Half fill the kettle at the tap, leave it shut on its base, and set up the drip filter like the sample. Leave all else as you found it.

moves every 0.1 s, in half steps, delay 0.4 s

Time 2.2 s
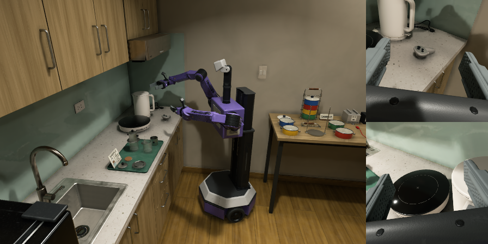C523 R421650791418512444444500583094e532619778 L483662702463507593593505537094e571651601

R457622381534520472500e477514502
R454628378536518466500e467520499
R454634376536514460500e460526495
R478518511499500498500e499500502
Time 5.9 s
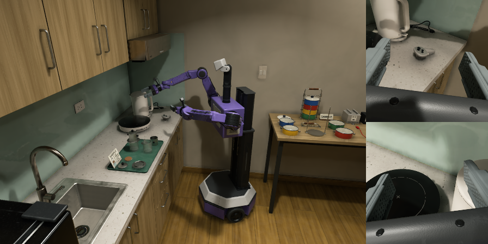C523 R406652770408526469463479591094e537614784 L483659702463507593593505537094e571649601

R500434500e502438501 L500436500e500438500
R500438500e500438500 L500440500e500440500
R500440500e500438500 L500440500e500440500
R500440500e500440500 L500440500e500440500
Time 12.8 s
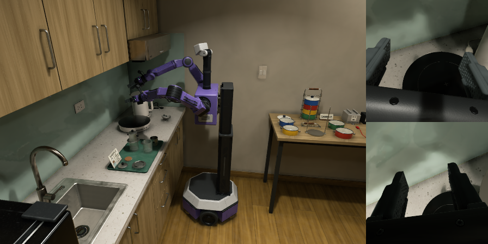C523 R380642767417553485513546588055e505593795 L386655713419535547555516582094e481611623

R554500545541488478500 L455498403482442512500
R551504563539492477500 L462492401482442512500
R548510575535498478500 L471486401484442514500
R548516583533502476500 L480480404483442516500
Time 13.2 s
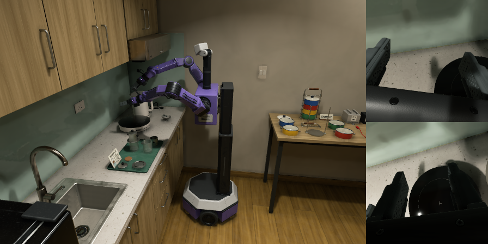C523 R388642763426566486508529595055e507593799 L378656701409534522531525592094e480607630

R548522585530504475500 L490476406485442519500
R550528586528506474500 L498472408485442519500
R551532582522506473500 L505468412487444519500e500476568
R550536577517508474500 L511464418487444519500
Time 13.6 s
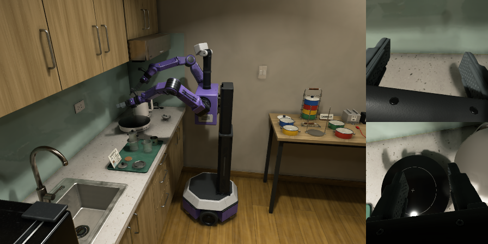C523 R397644775435576499507507599055e511591801 L372654684405528487497535594094e479604637

R551540572514508473500 L518464424489446520500
R549538563513508474500 L525462430490448522500
R536530545510504480500 L530464435492450523500
R522518525 L534464443494452523500
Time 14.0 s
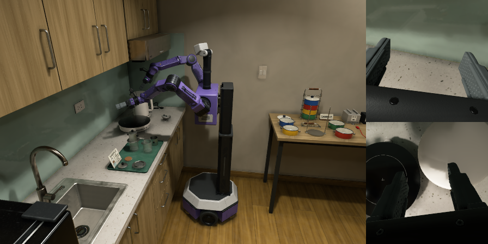C523 R403648786445583509510495599055e514590803 L373651673409518462471539587094e479600647

L539466448494454523500
L543468456496456524500
L545470462496460522500
L546472467498462522500
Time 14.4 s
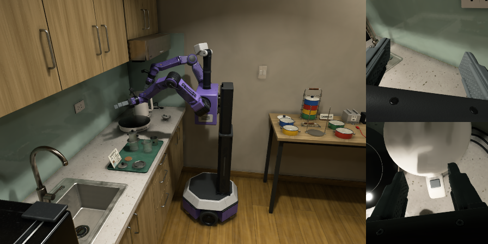C523 R409653794455588516512488599055e515590804 L377644661423504436442538572094e479598656

L545474471498464522500
L544478475498466522500
L543482480500468523500
L544484483501468521500
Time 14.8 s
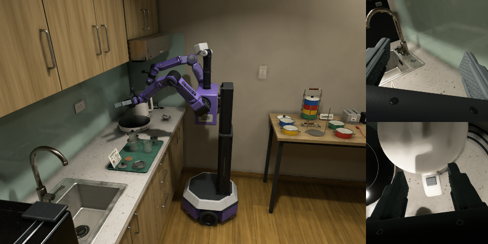C523 R410653794456588516512488599055e515590804 L384640656438495422424531558094e479598663

L543486487503470521500
L542486490503472521500
L541488492503474521500
L541490494503476521500
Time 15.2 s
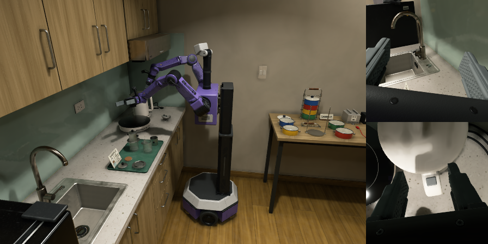C523 R410653794456588516512488599055e515590804 L389637653451489413414523545094e479598669

L540494496503476519500
L536496497503478519500
L527498499
L516500500502492509500
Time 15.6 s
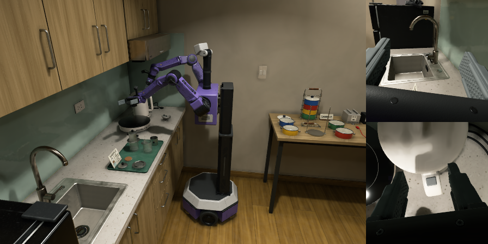C523 R410653794456588516512488599055e515590804 L396636651466486407406512533094e480598673

hold
hold
hold
hold
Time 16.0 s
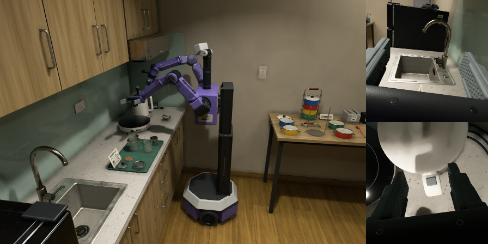C523 R410653794456588516512488599055e515590804 L400635651475485404403504524094e480599676

R506522502498502491500
R513544506498502483500
R521574508497502474500
R524590511498500468500e460524502
R522600512497500466500e452530500
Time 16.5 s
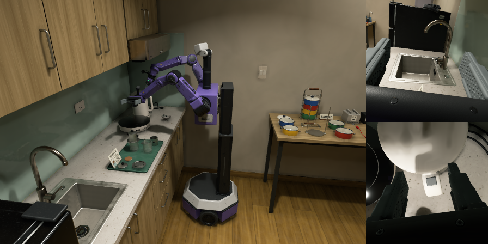C523 R410654794457589516512488599055e514590804 L401635651476485404403503524094e480599677

R515598512497500466500
R505588512498502470500
R499580510498502475500
R493570511499502481500
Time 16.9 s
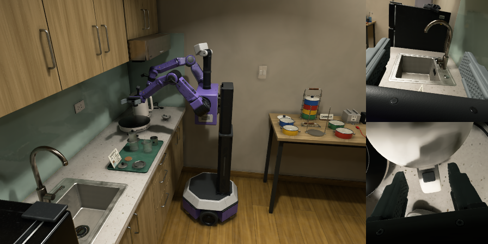C523 R413667796472595515510488599055e509593805 L401635651476485404403503524094e480599677

R489560510498502485500
R492542506499502489500
L500498500
hold
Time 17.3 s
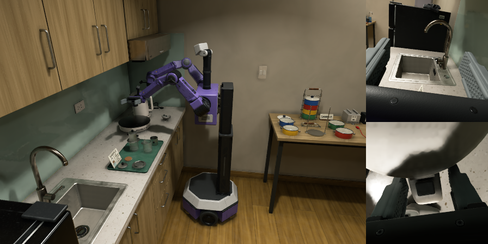C523 R413680798485598514510488599055e501599804 L401635651476485404403503524094e480599676

hold
R500500500
hold
R500500500500500500460
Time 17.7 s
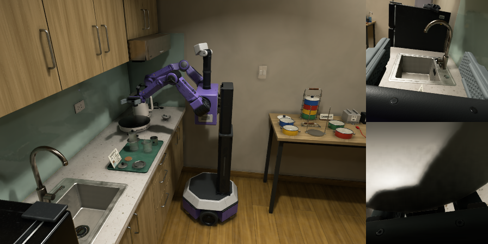C523 R412684798489598513510488599055e497603804 L401635651476485404403503524094e480599676

R500500500500500500460
R500500500500500500460
R500500500500500500490
R500496500500500500490
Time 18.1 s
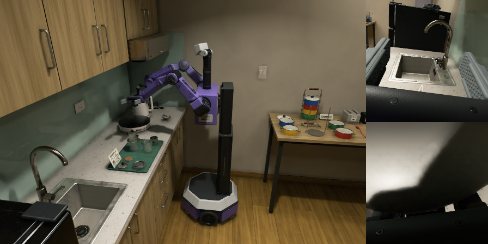C523 R412684798489598513510488599034e497603804 L401635651476485404403503524094e480599676

R500474500500500500490 L503504505503506495500
R499446502498498499500 L505508512505514489500
R501406504491498502500 L509512519509524484500
R508376502485500510500e543466516 L514512524511530480500
R533364486482498512500 L518514527512534478500
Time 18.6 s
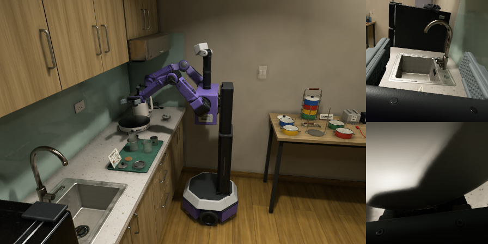C523 R412683798490599513510488599034e497603804 L401635651475485404403504525094e480599676

R563380465482496512500 L517514529513536476500
R593410440490492508500 L516516531513536476500
R609440424494488507500 L515516531513536476500
R621460412499488504500e604446507 L515516531514536477500
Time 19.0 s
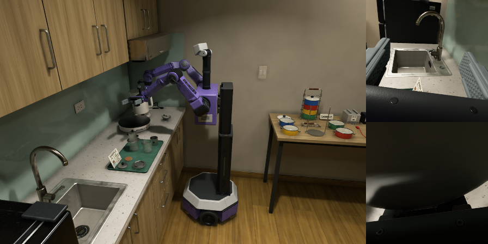C523 R413669799490599506509495599034e501600806 L402637655462493408408511537094e484595671

R624468409499486504500e597460516 L516516531513536476500
R626470407499488504500e589476532 L516516533514538477500
R626468409499486504500e575496553 L518518534513538476500
R623462411499486504500e560510564 L517518536513536476500
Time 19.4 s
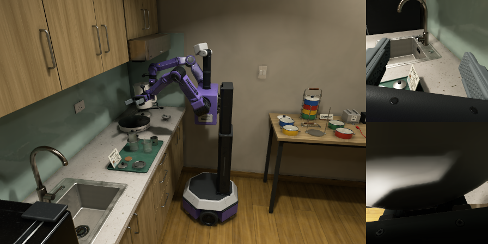C523 R430658787488599501504500600034e515592809 L404640660443506418420520557094e489590662

R621456410499486504500e545520566 L517518536513536476500
R616448413499488504500e530526560 L517516536513536476500
R610446415498488506500e517528552 L519518536513536476500
R594448428498490506500e506524541 L520518534514538477500
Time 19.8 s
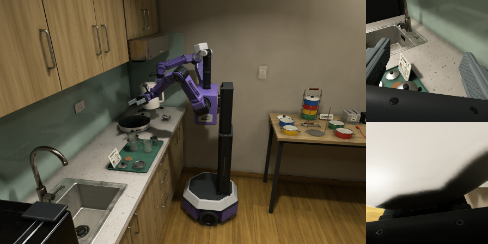C523 R449654774488599500497500600034e527589814 L406643665430519431436524573094e493589651

R576454442498492506500e501518529 L521518537514538477500e507532413
R549468463e499512518 L519518536513536476500e498544406
R526480480 L519518536513536476500e490556406
L519518536513536476500e487562410
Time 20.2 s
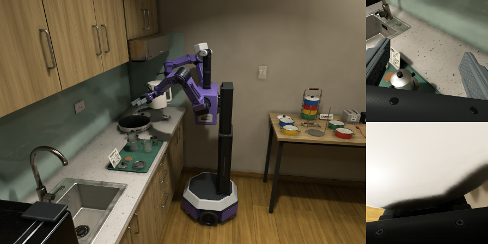C523 R463647763488599499491500600034e530592822 L408645670422530445451526583094e496590640

L521518537513536476500e487566416
L523516537513536476500e486570422
L524516535513536476500e488570430
R501494498500500506500 L524516535513536476500e493562440
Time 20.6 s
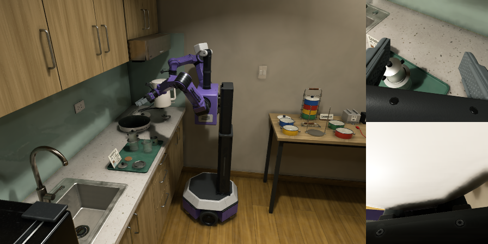C523 R469644758488599499490500599034e530594824 L412648677418545466474525593094e495597627

L524516535514536477500
R501494498500500508500 L524516535514536477500
L525514538514538477500
L528516536513538476500
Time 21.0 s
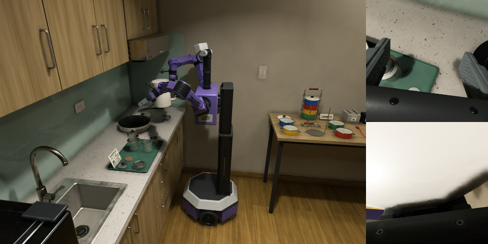C523 R469644758488599499490500599034e530594824 L415651681419556482493521597094e493607616

L527514538513538476500
L528516536513536476500
L528514536513534476500
L525512531511532480500
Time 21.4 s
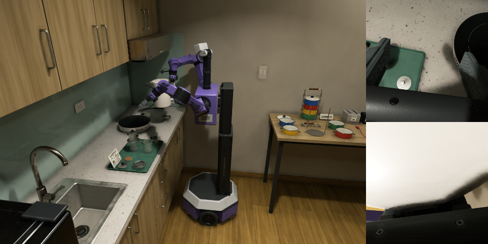C523 R469644758486599499490500599034e530594824 L419654688426567504516513598094e494614610

L522510527511528482500
L516506517
R500494500
L505502503
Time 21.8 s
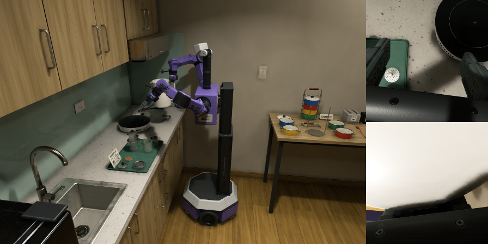C523 R469644758486599499490500599034e530594824 L422656692435574518533505594094e494619607

hold
hold
hold
hold
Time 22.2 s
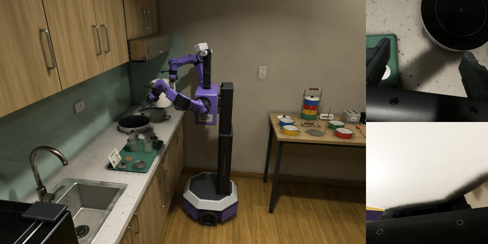C523 R469644758486599499490500599034e530594824 L424656695441576526540500591094e494621605

hold
L502498499
R501492498
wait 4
B500500502
B499500506
B498500514
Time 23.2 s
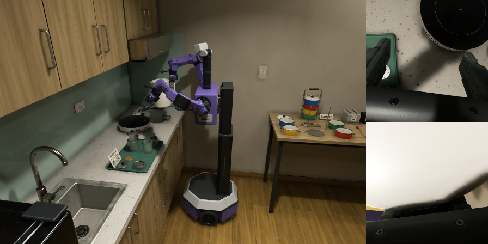C523 R469644758486599499490500599034e530594824 L424656695441576526540500591094e494621605

B496500523
L503498497 B495500531
B494500538
B493500545
R501494498 L503500497 B492500552
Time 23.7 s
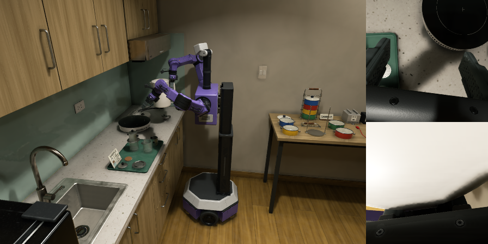C523 R469644756487599498487500599034e527594823 L425656692440576525538500592094e498621603

B491500558
R503494497498498506500 B491499564
B490499569
B488499574
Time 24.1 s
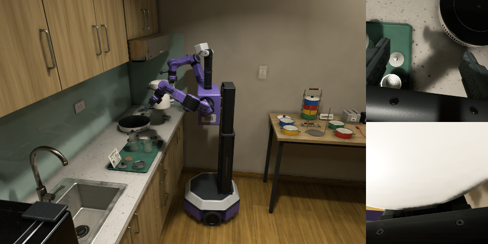C523 R468644745487599497475500597034e518594819 L433656675438576517526500596094e515621597

R500494500499500504500 B487499578
R502492501 B487499583
B487499587
L502500499 B486499589
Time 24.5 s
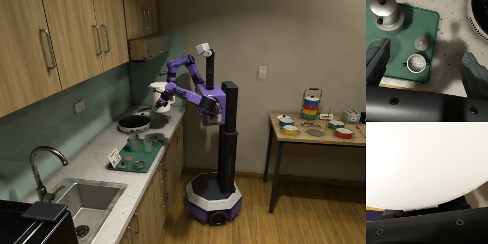C523 R469644728487599494457500590034e504594810 L447657653436576505508500600094e543621592

B486499591
L504498501 B486499592
B486499593
B486499593
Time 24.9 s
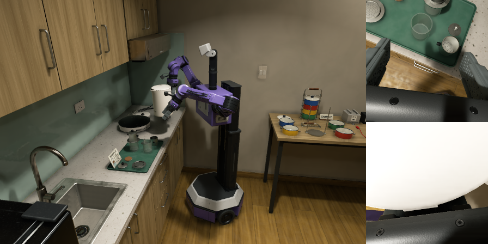C523 R474644707489599491437500578034e490594795 L471657629436576490484500599094e579621592

B486499592
B486499591
B486499588
B487499586
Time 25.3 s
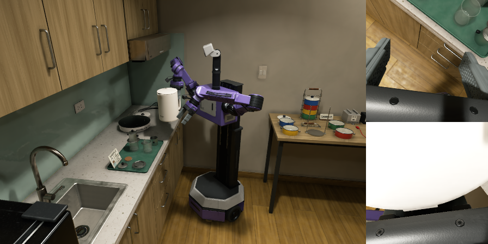C523 R484644690492599489421500562034e479594777 L498657613440576476463500593094e616621602

B487499582
B488499578
B488499573
B489499568
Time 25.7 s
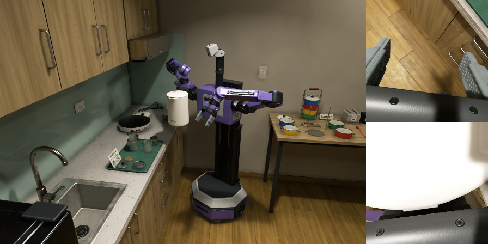C523 R501644672495599487407500538034e473594756 L536657602449576461439500579094e648621621

B490499562
B492499556
L498500501 B493499549
B493499542
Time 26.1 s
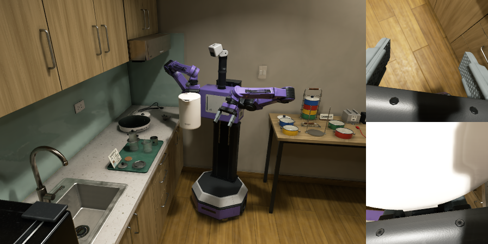C523 R517644662498599487402500518034e471594739 L565657600458576451424500565094e671621642

B494499535
B496499527
R499494502 L499498502 B497499520
B498499512
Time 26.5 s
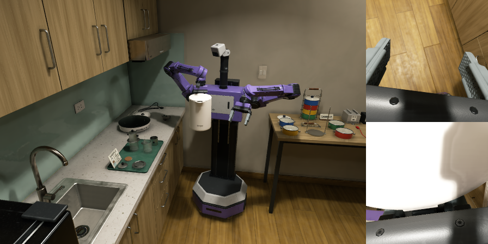C523 R529644657499599486400500504034e473594726 L585657603465576445416500553094e684621659

R496496501 L496500499 B500500505
R498494501 L498498501 B504500500
B509500500
B514500500
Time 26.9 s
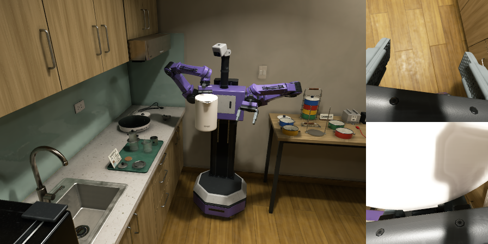C523 R534644655500599486400500498034e474594721 L594657605469576443412500548094e689621667

B520500501
B526500501
B532500502
B537500502
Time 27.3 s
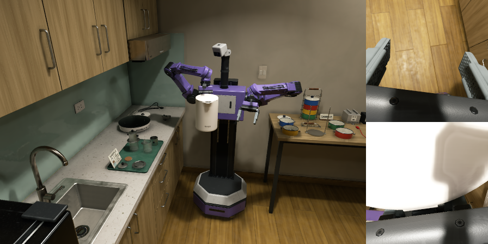C523 R533644653500599486400500498034e473594719 L592656602469576443412500548094e687621664

B542500502
B547500502
B552500501
B556500501
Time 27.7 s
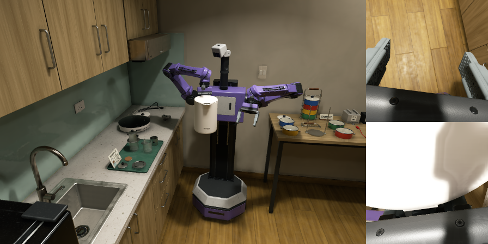C523 R531644643500599486400500498034e470594707 L590656593469576443412500548094e685621652

B560500500
B564500500
B568500500
B571500500
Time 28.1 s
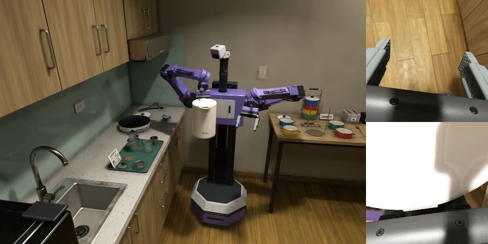C523 R526644622500599486400500498034e465594688 L585656571469576443412500548094e680621633

B574500500
B576500500
B578500500
B579500500
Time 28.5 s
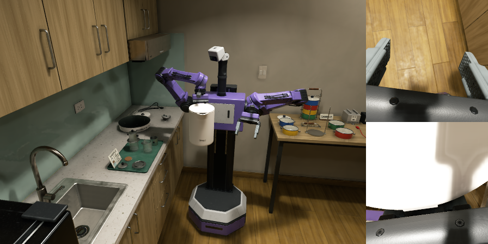C523 R519644596500599486400500498034e459594662 L579656546469576443412500548094e674621607

B581500500
B582500500
B582500500
B582500500
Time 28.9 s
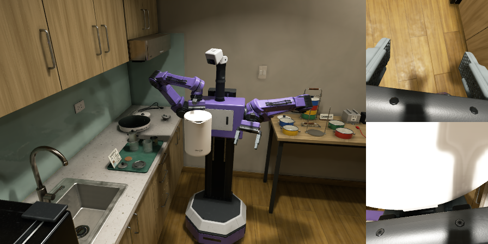C523 R513644570500599486400500498034e452594632 L572656520469576443412500548094e666621578

B581500500
B581500500
B579500500
B578500500
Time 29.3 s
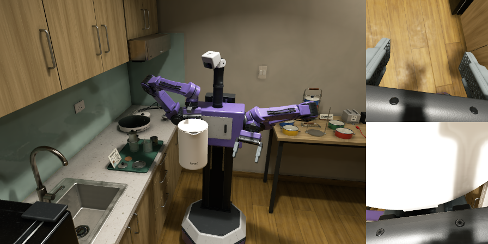C523 R505644538500599486400500498034e444594601 L565657488469576443412500548094e659621546

B575500500
B573500500
B570500500
B567500500
